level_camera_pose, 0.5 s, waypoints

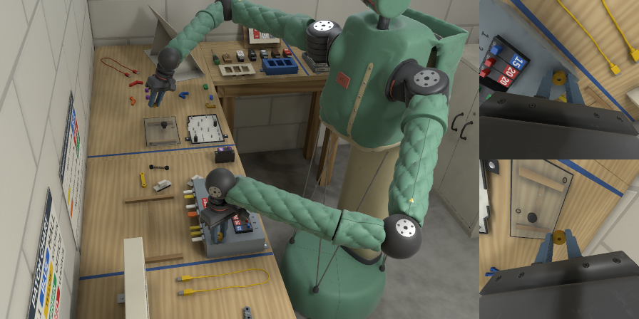R -300 988 1669, -33 94 -4, -67 -26 -70, 24. L -12 1060 1016, 0 100 0, -74 0 -67, 25. Base. Camera 1137, 3 60 80, 100 -5 0
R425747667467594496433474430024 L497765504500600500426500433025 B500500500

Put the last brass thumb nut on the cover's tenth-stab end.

R442747639470595490482484403014 L497765504500600500426500433016
